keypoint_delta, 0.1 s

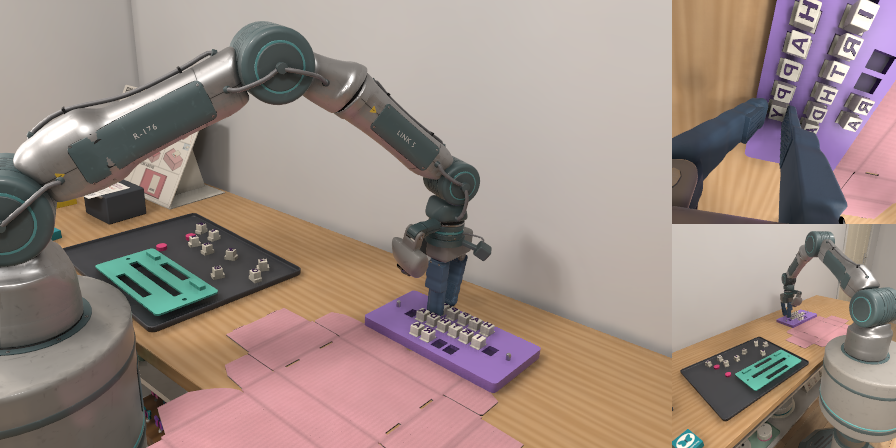R 201 577 999, -1 100 -1, -71 -2 -70, 22. Base. Camera 1371, 1 38 92, 100 -2 0

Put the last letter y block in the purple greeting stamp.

R500494499506500506493500493 B500500500
